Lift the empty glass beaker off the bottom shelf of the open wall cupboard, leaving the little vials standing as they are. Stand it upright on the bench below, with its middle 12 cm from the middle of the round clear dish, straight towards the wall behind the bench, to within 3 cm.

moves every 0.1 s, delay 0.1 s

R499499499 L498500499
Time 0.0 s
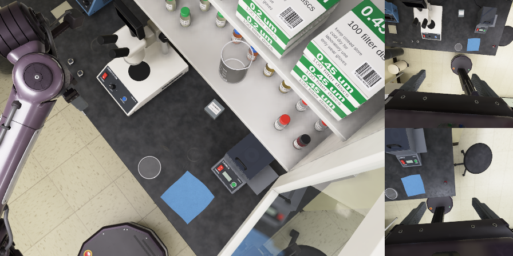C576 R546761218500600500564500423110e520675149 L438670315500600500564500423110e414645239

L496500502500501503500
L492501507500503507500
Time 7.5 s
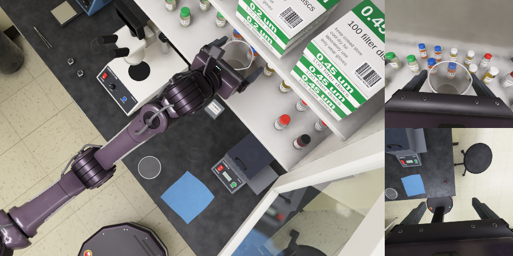C576 R546761218500600500564500423110e520675148 L533694344561546564572500431102e437729279

L498499499500500500500
hold
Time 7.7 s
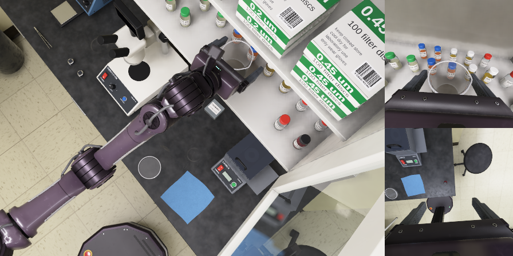C576 R546761218500600500564500423110e520675148 L533694344562545564572500431099e437729279

hold
hold
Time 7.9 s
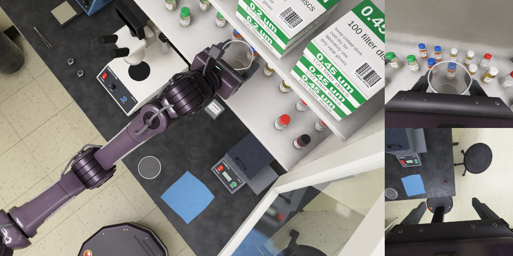C576 R546761218500600500564500423110e520675148 L533694344562545564572500431073e437729279

hold
L498499500500500500494
L498498500
L498495499
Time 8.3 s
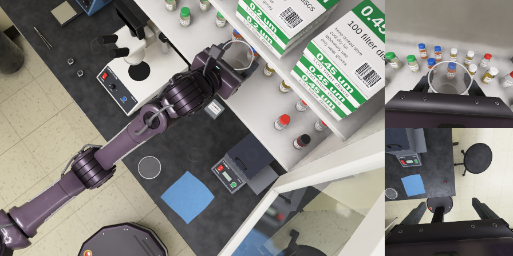C576 R546761218500600500564500423110e520675148 L533694344562545564572500431072e437729279

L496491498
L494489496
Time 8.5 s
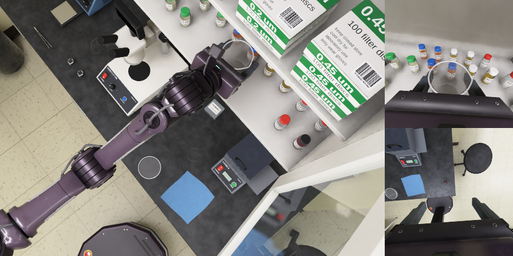C576 R546761218500600500564500423110e520675148 L533693344562545564572500431072e437729279

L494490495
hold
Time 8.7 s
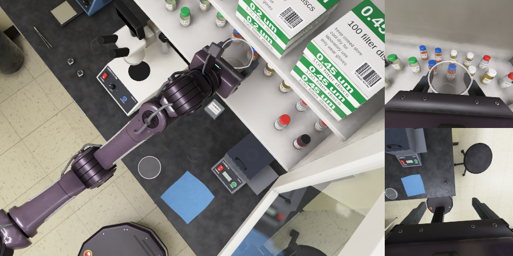C576 R546761218500600500564500423110e520675148 L532691343562545564572500431072e437728279

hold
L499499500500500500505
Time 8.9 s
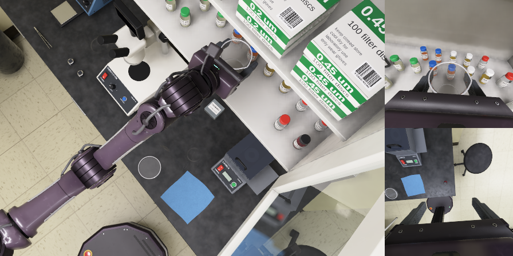C576 R546761218500600500564500423110e520675148 L531690343562545564572500431073e438727279

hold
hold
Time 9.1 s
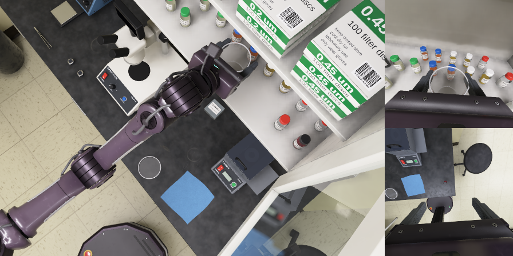C576 R546760218500600500564500423110e520675148 L531690343562545564572500431073e438727279

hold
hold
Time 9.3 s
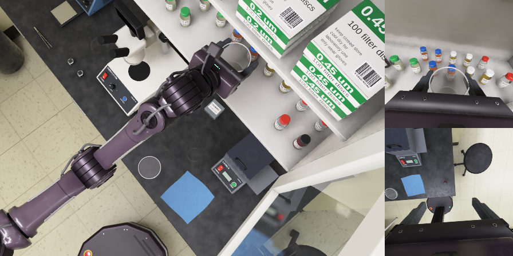C576 R546761218500600500564500423110e520675149 L532690343562546564572500431073e438727279

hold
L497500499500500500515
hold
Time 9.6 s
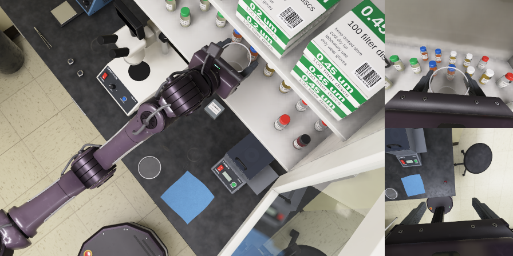C576 R546761218500600500564500423110e520675148 L531690343562546564572500431080e438727279

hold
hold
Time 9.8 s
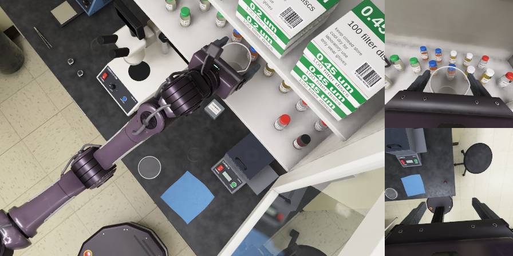C576 R546761218500600500564500423110e520675148 L531690343561546564572500431088e438727279

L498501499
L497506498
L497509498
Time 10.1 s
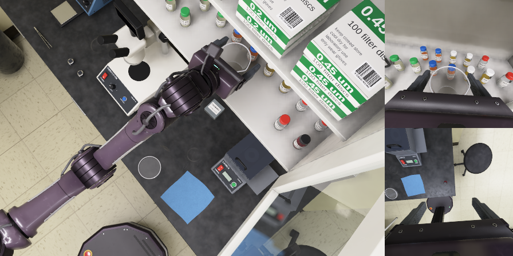C576 R546761218500600500564500423110e520675148 L531690343561546564572500431088e437728279

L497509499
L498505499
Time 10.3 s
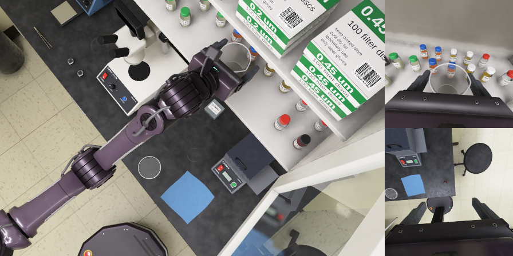C576 R546761218500600500564500423110e520675148 L531692342561546564572500431088e437730279

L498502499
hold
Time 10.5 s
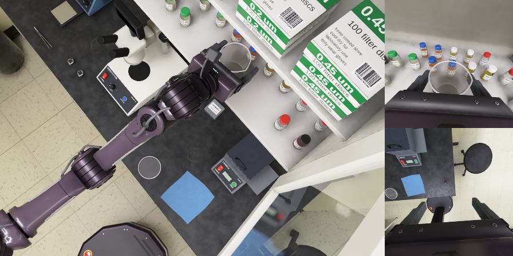C576 R546761218500600500564500423110e520675148 L531694342561546564572500431088e437731279

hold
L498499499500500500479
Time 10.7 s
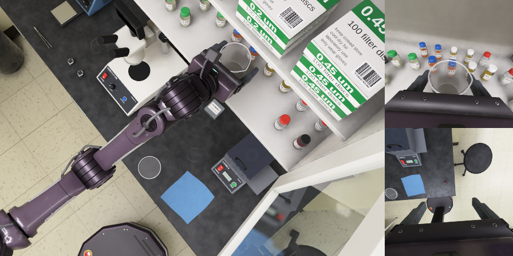C576 R546761218500600500564500423110e520675148 L531694342561546564572500431088e436731279

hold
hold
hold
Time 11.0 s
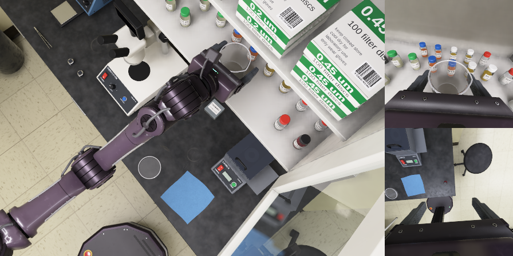C576 R546761218500600500564500423110e520675148 L531694342561546564572500431088e437731279

hold
hold
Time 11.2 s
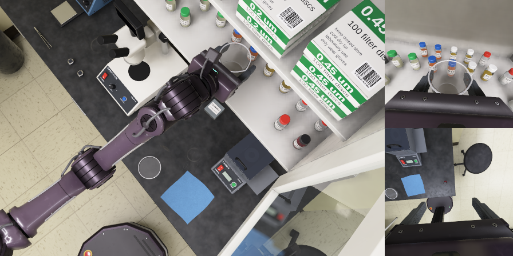C576 R546761218500600500564500423110e520675148 L531694342561546564572500431072e437731279

L498497500
L498494500500500499494
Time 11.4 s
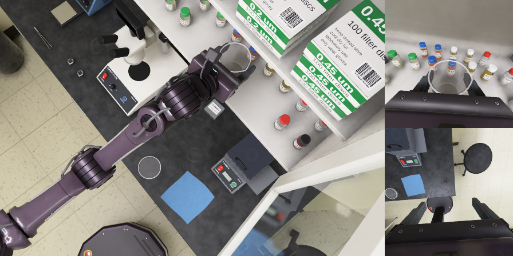C576 R546761218500600500564500423110e520675148 L531694342561546564572500431072e437731279

L497491498
L494489495
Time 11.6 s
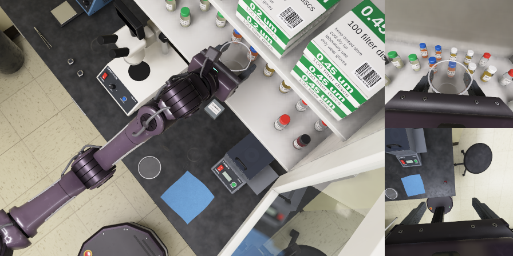C576 R546761218500600500564500423110e520675148 L531693342562545564572500431072e437730279

L494490495
hold
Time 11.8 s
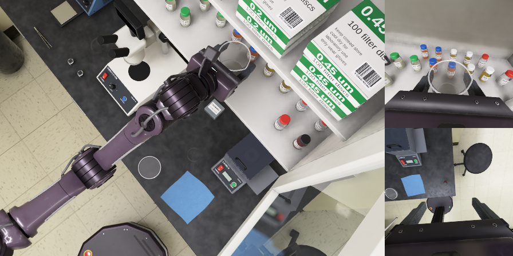C576 R546761218500600500564500423110e520675148 L530691341562545564572499431072e437730279

hold
hold
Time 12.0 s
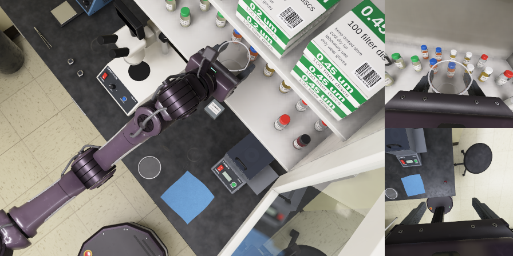C576 R546761218500600500564500423110e520675148 L530690341562545564572500431072e437729279

L495498496500500501500
L491496492
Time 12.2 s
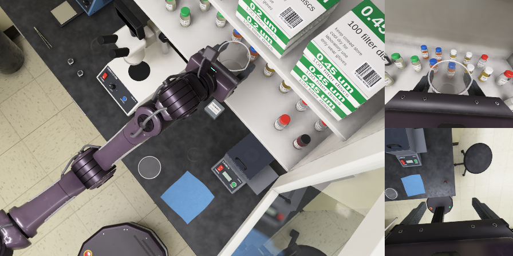C576 R546761218500600500564500423110e520675148 L530690341562545564572500431072e437729279

L488496489
L485497486
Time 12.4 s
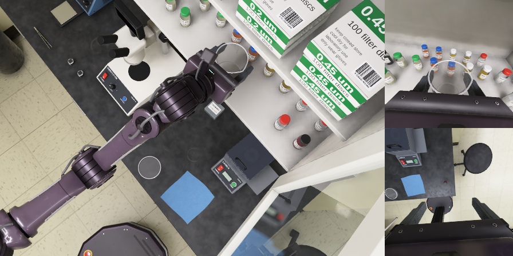C576 R546761218500600500564500423110e520675148 L528689339561546564572500431072e437730279

L481496482
L476495478500499500500
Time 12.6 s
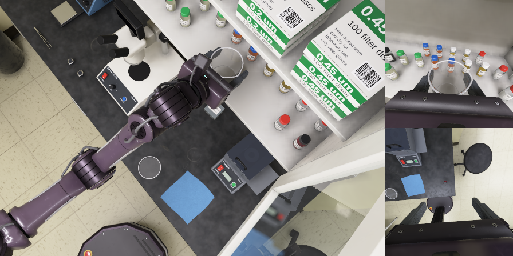C576 R546761218500600500564500423110e520675148 L526689337561546564572500431072e436732279

L470496474
L466499472
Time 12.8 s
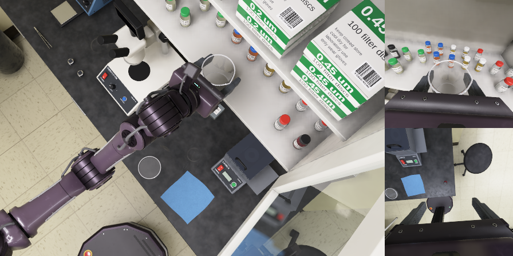C576 R546761218500600500564500423110e520675148 L519688330561545565573500431072e435735279

L462510475500499500500
L462524480
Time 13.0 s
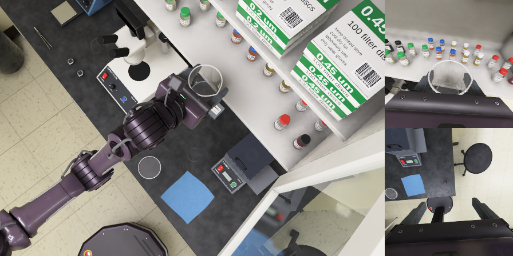C576 R546761218500600500564500423110e520675148 L514688326561545565573500431072e433740279

L468538488
L476547495
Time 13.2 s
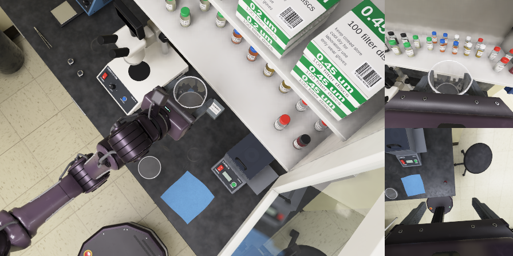C576 R546761218500600500564500423110e520675149 L504695320561545565573500432072e429747278

L482552499
L485553500
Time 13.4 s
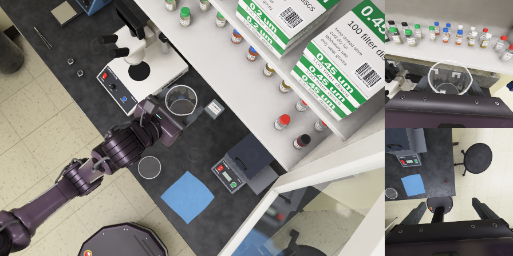C576 R546761218500600500564500423110e520675149 L500706320561545565573500432072e423757276

L487553500
L489552500500501500500
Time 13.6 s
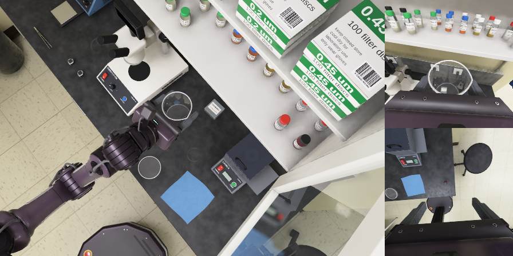C576 R546761218500600500564500423110e520675149 L497718320561545565573500432072e414765274

L490553500500502500500
L491553500
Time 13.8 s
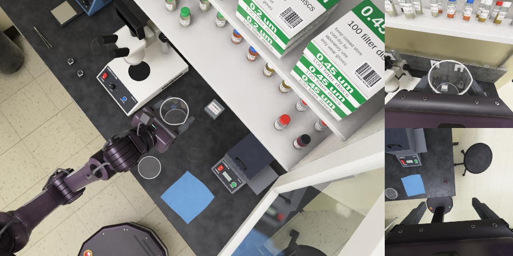C576 R546761218500600500564500423110e520675149 L495730320561545565573500431072e406772270

L492553500500501500500
L493553500500502500500
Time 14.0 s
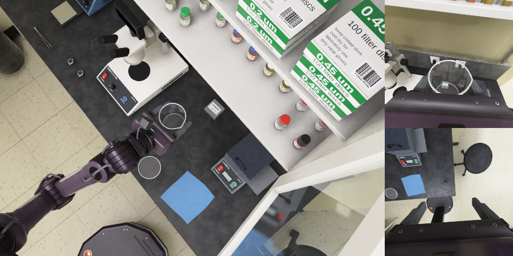C576 R546760218500600500564500423110e520675149 L493742320562545564572500431072e397777267

L493553500
L493553500500501500500e466504493
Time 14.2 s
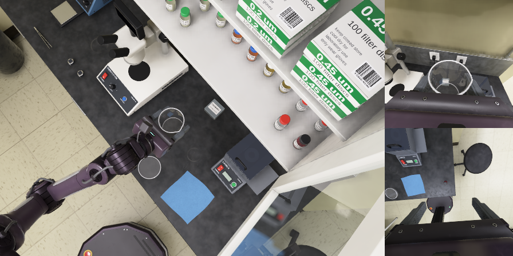C576 R546761218500600500564500423110e520675149 L492754320563545563571500429072e388780263

L493553499500502500500e470502494
L494554499
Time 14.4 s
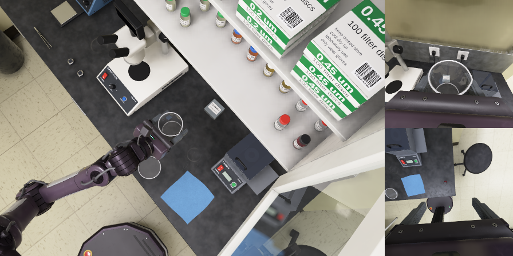C576 R546761218500600500564500423110e520675149 L491763321563545563571500429072e380781262

L494553499500501500500
L495553498
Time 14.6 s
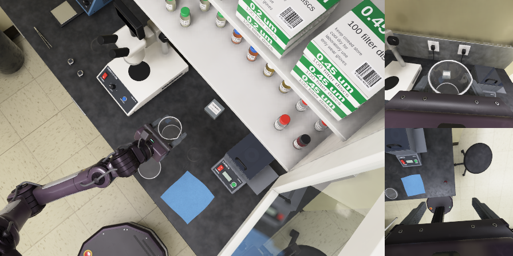C576 R546761218500600500564500423110e520675149 L490778321564545562569500428072e373781260

L495553498500501500500
L496553497
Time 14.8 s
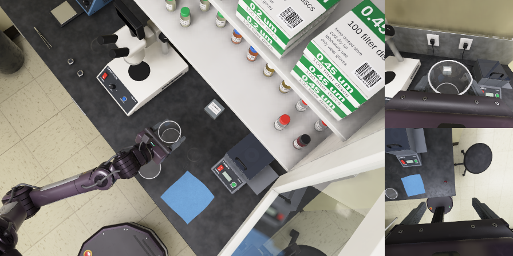C576 R546760218500600500564500423110e520675149 L489790320564545562569500428072e369781258

L496553497500501500500
L496552498500501500500
